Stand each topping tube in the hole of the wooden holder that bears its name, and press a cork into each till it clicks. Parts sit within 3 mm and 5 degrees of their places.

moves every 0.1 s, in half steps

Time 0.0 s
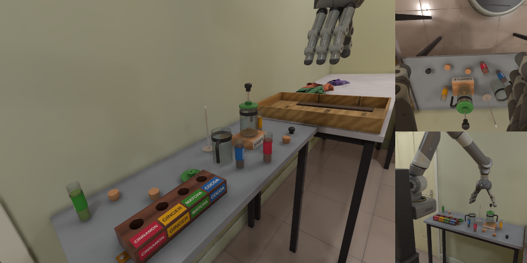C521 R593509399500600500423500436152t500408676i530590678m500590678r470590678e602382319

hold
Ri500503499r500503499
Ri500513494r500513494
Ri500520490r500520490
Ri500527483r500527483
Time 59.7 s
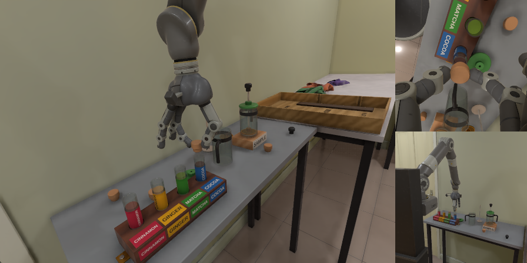C521 R491554372501600499410502543026t500473675i530595676m500522677r470595676e538404341

R498514498
R500504500
hold
hold
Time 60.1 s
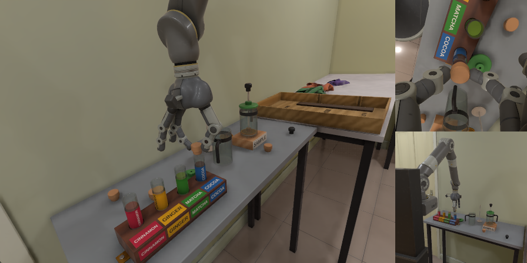C521 R491556372501600499410502543026t500473675i530595676m500522677r470595676e537405342

hold
R502504502
R504508502
R502510500
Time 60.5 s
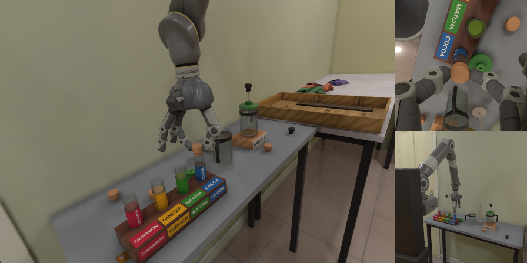C521 R492557372501600499410501543026t500473675i530595676m500522677r470595676e537405343

R500510500
R500512500
R502512500
R502510500
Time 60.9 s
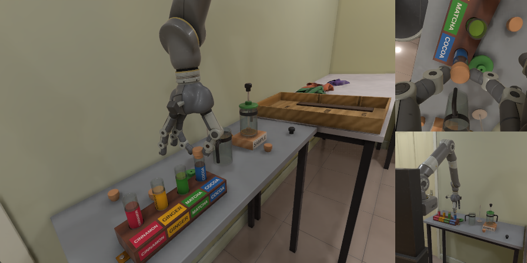C521 R492559372501600499410502543026t500473675i530595676m500522677r470595676e536407344

R500510500
R500510500
R500508500
R500504500
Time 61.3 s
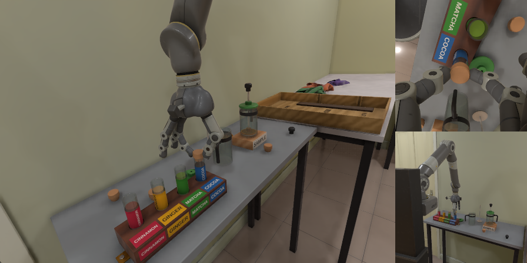C521 R492561372501600499410501543026t500473675i530595676m500521677r470595676e535408344

R500502500t500515495m500479492
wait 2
R500500500t500509497m500488496
Rt500501500m500499500
R500500500t500499500m500501500
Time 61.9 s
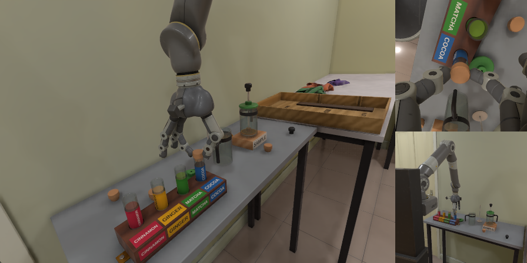C521 R492561372501600499410501543027t500472675i530595676m500523678r470595676e535408344

Rt500497500m500502500
Rt500496500m500503500
Rt500493500i500507497m500509500r500507497
Rt500491500i500516491m500511500r500516491
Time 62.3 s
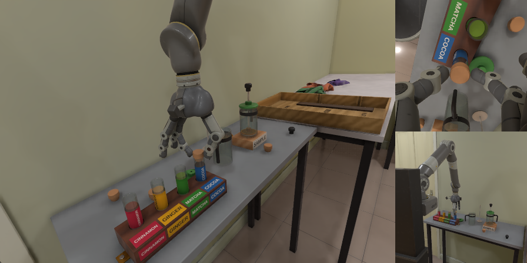C521 R492561372501600499410501543036t500468675i530596675m500527678r470597675e535408344

Rt500495500i500517490m500508500r500517490
Rt500497500i500516490r500516490
R500496500i500512492r500512491
R500484500502500498500i500510492r500511492
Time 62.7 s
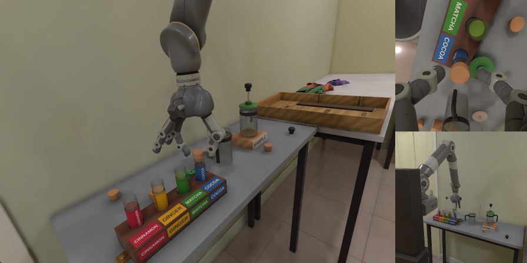C521 R491561372501600499410501543049t500463676i530617663m500535678r470617663e535408344

R500472500i500507494
R494468503506498499500i500505496r500504497
R485472508508500499500r500501499
R472484517508500497500
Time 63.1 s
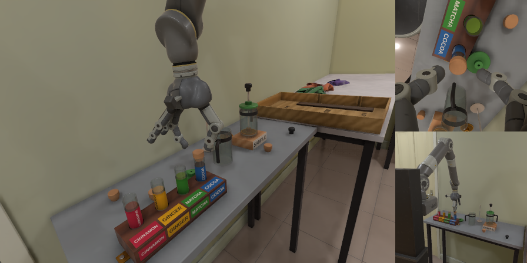C521 R490555373502600503410500543049t500462676i530625657m500535678r470624658e535404340

R462494524508500497500
R468504521
R479510512r500502498
R493518507
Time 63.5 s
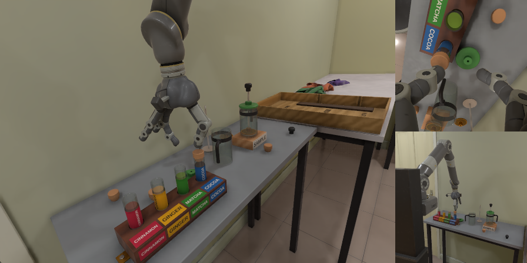C521 R484555377503600506410500543049t500462676i530625657m500535678r470623658e530407339

R498522502
R500522500
R500530500t500500501
R500534500
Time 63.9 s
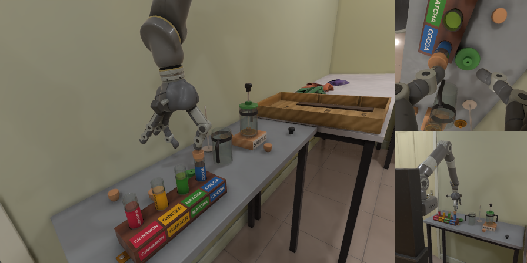C521 R483557377505600505410502543049t500462674i530625657m500535678r470623659e529409340

R500536500
hold
Rt500499503
hold
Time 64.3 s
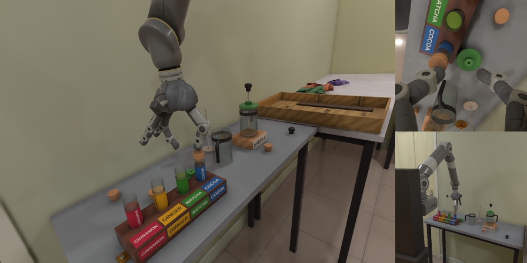C521 R483557377506600504410504543049t500463674i530625657m500535678r470623659e528410341

hold
R500522500t500499503
R502510500t500499503
R504494500t500499503
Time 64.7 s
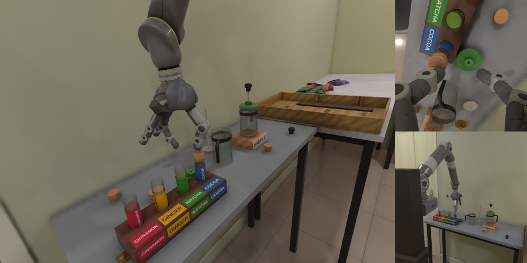C521 R483557377506600504410504543049t500463676i530625657m500535678r470623659e529410340

R508480503
R530480515e535476504
R553486527502498504500t500500499
R576494536500496502500t500501498
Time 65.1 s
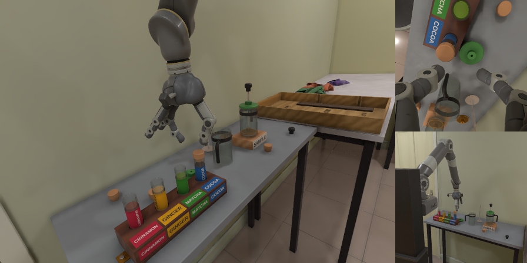C521 R490553380503600506409500542050t500462678i530625657m500535678r470623659e535405341

R588496539500494500500
R596494536502490500500
R600492532502486500500
R600490532502484500500
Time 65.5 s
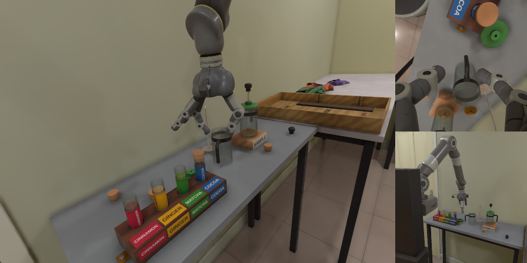C521 R510552389502600507406500535049t500463676i530625657m500535678r470623659e548401344

R600490534502482498500
R598492536502478498500
R595494541502476500500
R593494549502472500500
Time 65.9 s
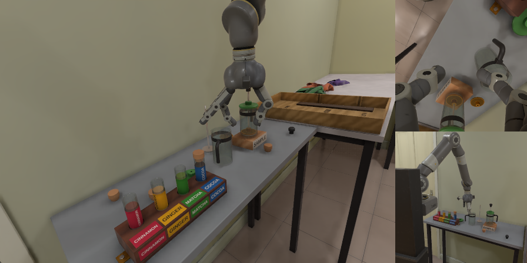C521 R532550397501600509402499519049t500463676i530625657m500535678r470623659e563398347

R588498555504470498500
R581508562504468498500
R567520567504466500500
R557542569504468500500
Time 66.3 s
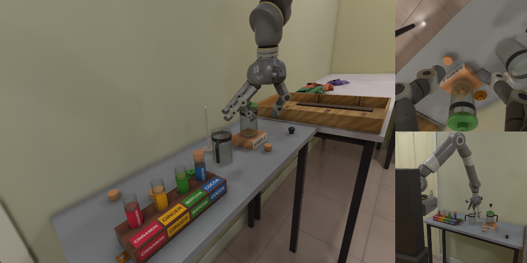C521 R550552410499599512400500494049t500463676i530625657m500535678r470623659e577402353

R545562566504472500500
R528580553502478500500
R516588537502484502500
R508582521
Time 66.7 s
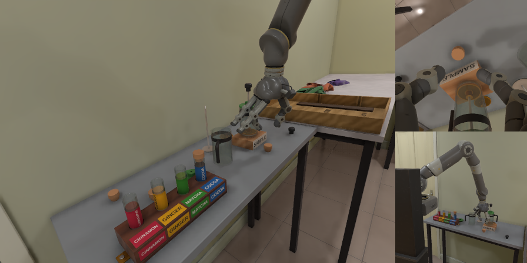C521 R557568422497599512403500476049t500463676i530625657m500535678r470623659e584417365

R505568510502496500500
R500546504
R498528500
R500512498502500500500
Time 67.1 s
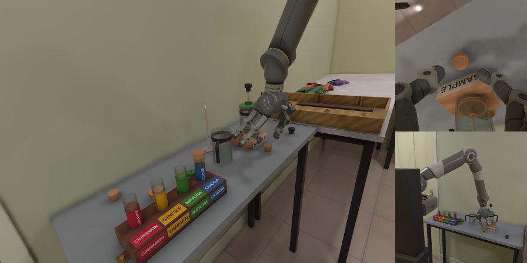C521 R557579424496599513403500474049t500463676i530625657m500535678r470623659e583425370

R500504498
hold
hold
R500508500
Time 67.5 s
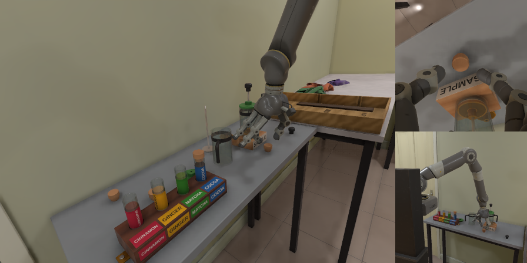C521 R557580424496599513403500474049t500463676i530625657m500535678r470623659e582425371

R500518500
R500526500
R500528502t500505500m500496500r500502498
R500524502m500495500
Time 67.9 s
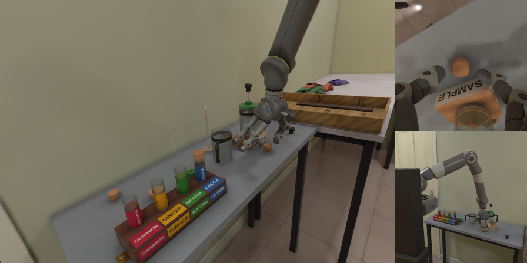C521 R557585424496599513403500474048t500463676i530625657m500534678r470623659e581429373

R500518500t500505500m500495500
R498510500t500505500m500495500
R498506498t500505500m500495500
Rt500505500m500495500
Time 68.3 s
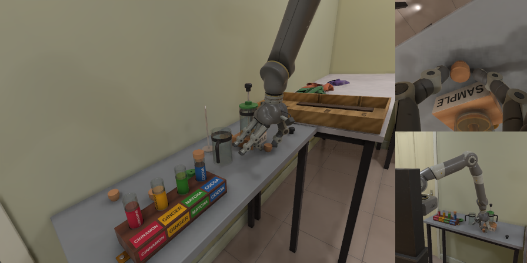C521 R557588424496599513403500474035t500470676i530625657m500528678r470622660e580432374

Rt500505500m500495500
Rt500505500m500495500
Rt500503499m500496499
Rt500508497i500497502m500487495r500499500
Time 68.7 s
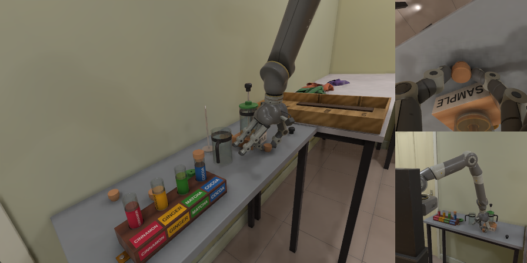C521 R557588424496599513403500474029t500473676i530625657m500525678r470622660e580432374

Rt500513495i500493506m500479492r500496503
Rt500515494i500493506m500477491r500493505
Rt500515495i500492506m500477491r500494504
R500498500i500492506r500497502
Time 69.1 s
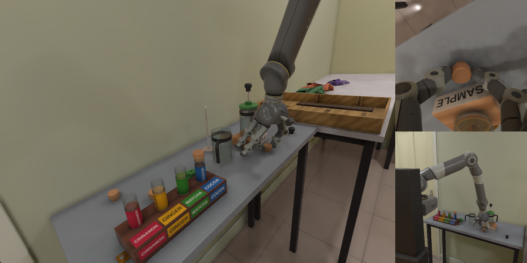C521 R557588424496599513403500474026t500475675i530617664m500524678r470609669e580432374

R500486500i500492506r500499500
R500470500i500492505
R500444498500502500500i500492505
R498420496
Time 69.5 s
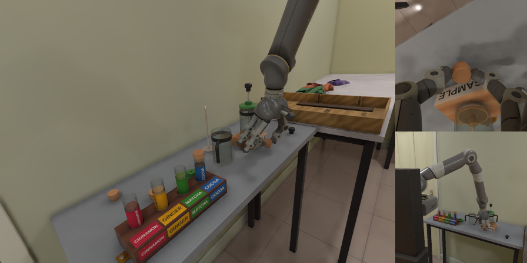C521 R557581424496599514403500475026t500475675i530606671m500524678r470603673e581426371

R493404495500502500500i500494503r500505497
R489398491
R482396484498502500500i500495502
R475398476498504500500i500495502
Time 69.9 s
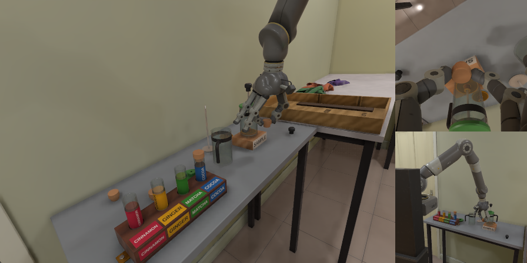C521 R555559422496599514403500476026t500475675i530600674m500524678r470607671e584410360

R462406464i500495502
R451422451500504500500
R441446436498504500500
R434470422498504500500e467464457
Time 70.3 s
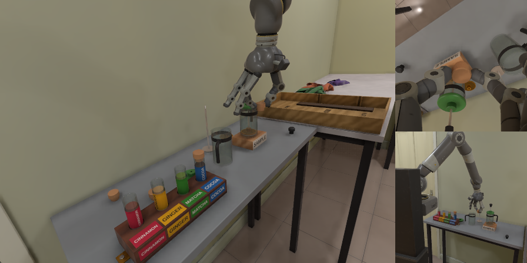C521 R545542411497599514402500479026t500475675i530595676m500524678r470608670e580397347

R431490419498504500500
R433502416498504500500
R431508415500504500500
R431510415
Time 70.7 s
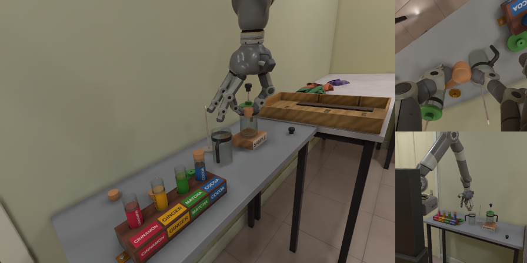C521 R530541392497599514402500482026t500475675i530595676m500524678r470608670e569392340

R429512417498502500500
R428512421498504500500
R424514425
R418514430500502500500
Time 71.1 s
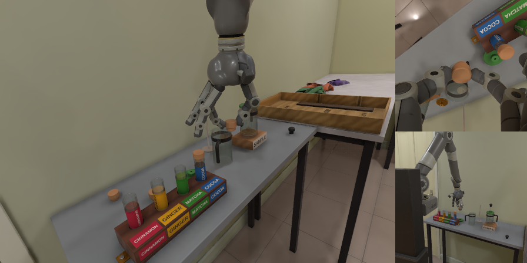C521 R514544375498599514401500485026t500475675i530595676m500524678r470608670e555390333

R413518437500504502500
R408520445500504502500
R405522455500504500500
R406524467500504500500
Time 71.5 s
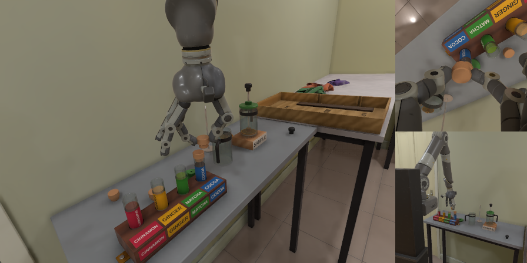C521 R494548362498599514401500488026t500475675i530595676m500524678r470608670e540394329

R421528478498504502500
R440528488498504502500
R467526495500504502500
R488522497
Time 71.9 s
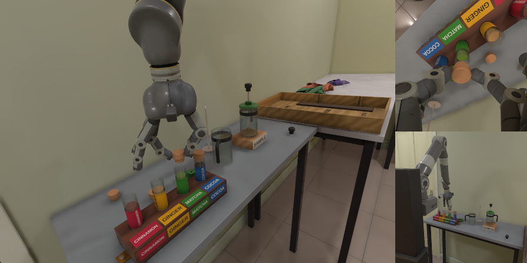C521 R480554359498599514400499491026t500475675i530595676m500524678r470608670e529401330

R498512500
hold
R500498502500500500500
R500498500
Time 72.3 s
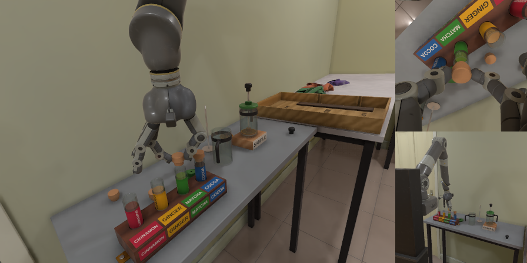C521 R480556359498599514400499492026t500475675i530595676m500524678r470608670e528402330

hold
R502502500
R502504500500500502500
R500508500
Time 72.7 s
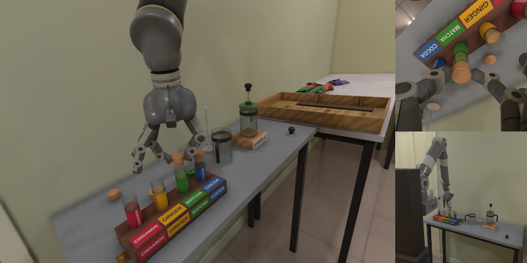C521 R480556359497599514400498492026t500475675i530595676m500524678r470608670e528402330

R500510500
R500512500
R500512500
R500510500
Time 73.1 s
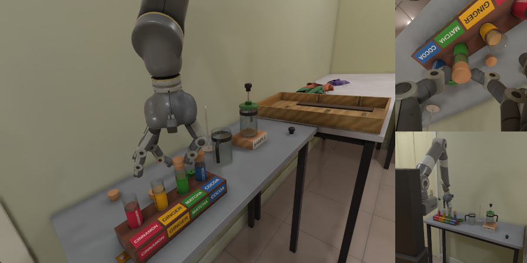C521 R480559359497599514400498492026t500475675i530595676m500524678r470608670e526404330

R500510500
R500512500
R500512500
R500508500
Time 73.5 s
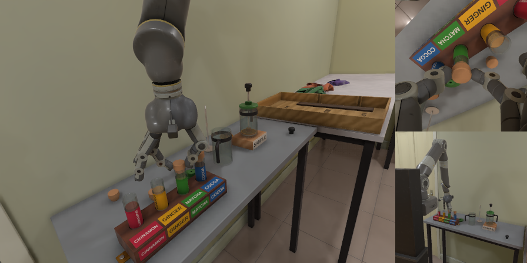C521 R480561359497599514400498492026t500475675i530595676m500524677r470608670e524405331

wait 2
Rt500508498m500486496
R500500500t500501500m500499500
Rt500499500m500501500
Rt500497500m500502500
Rt500496500m500503500
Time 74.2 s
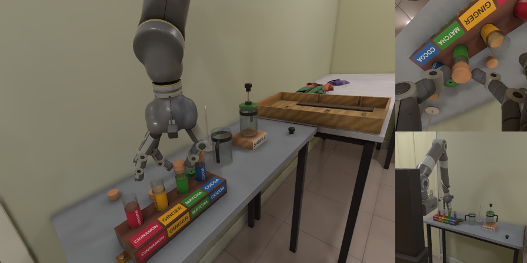C521 R480561359497599514400498492031t500472676i530595676m500526678r470608670e524405331

Rt500493500i500507497m500507500r500504497
Rt500491500i500518490m500509500r500508494
Ri500520488r500506496
Ri500516489r500512490
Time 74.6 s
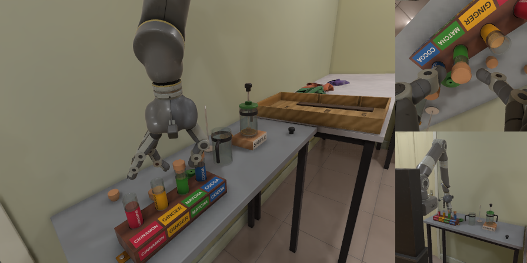C521 R480561359497599514400498492048t500464676i530613666m500535678r470613667e524406331

R500498500i500513491m500501500r500510492
R500486500i500509493r500508493
R500472500r500506495
R492466501i500503498
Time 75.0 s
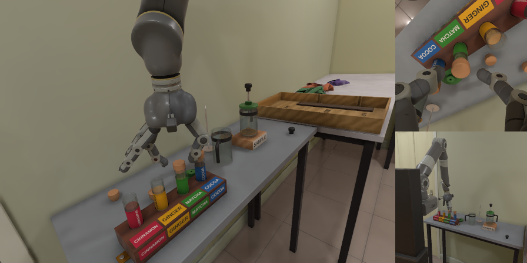C521 R479557359497599514400498492049t500463676i530623658m500535678r470623658e526403330

R482468500500500498500
R464480502500500496500r500501499
R450494503e485516508
R460504502i500502498e483520508
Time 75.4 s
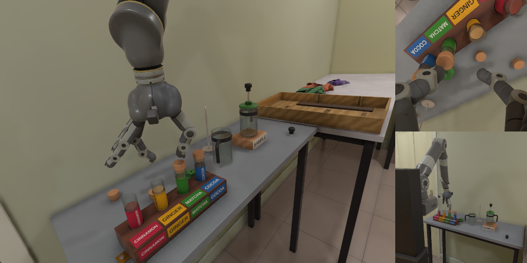C521 R471554359499599514400500492049t500463676i530623659m500535678r470625657e526404330

R476510500e484516504
R490516499502500500500e484514504
R496522500e486514503
R500524500e488514503
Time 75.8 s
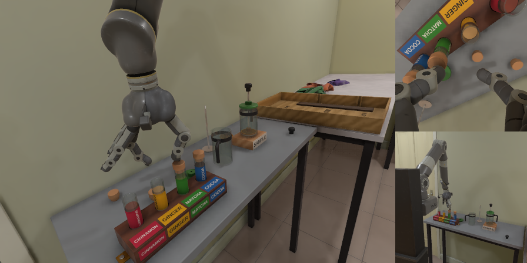C521 R469556360500599515400501492049t500463675i530623659m500535678r470625657e523407331

R500530500e486516505
R500534500e486516505
R500536500t500499502e488516505
R500536500e493514507
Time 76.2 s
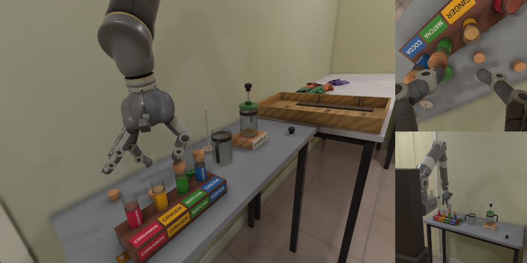C521 R469557359502599515400504492049t500463674i530623659m500535678r470625657e521408331

Re495512507
Rt500498503
Rt500498504
R500532500
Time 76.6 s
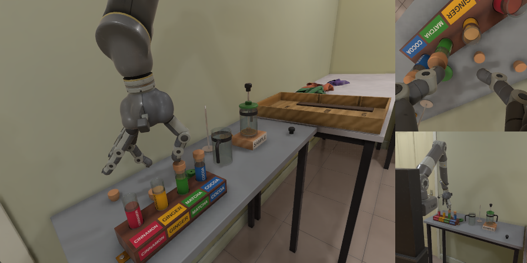C521 R469557359503599515400505492049t500463675i530623659m500535678r470625657e521409331

R502522500
R500510500
R498494502t500498503
R492482503497496508500
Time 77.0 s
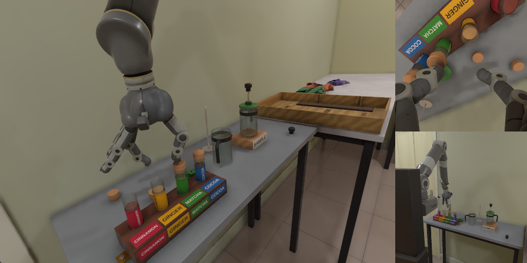C521 R468556359501599514400502491051t500461678i530623659m500535678r470625657e522407331

R469486509497488506500t500500501
R444500518494480505500t500501498
R420520524492474501500
R406532528492470499500t500501498
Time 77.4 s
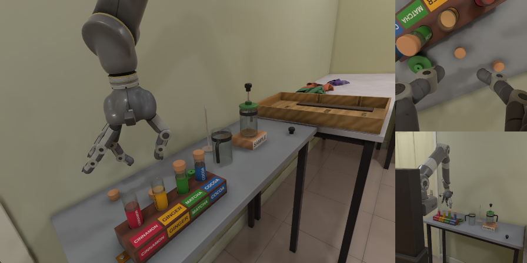C521 R454557363498600509403501474050t500462677i530623659m500535678r470625657e522413337

R404540526492468499500
R406546524492468499500
R410556523492470499500
R418562523494472499500
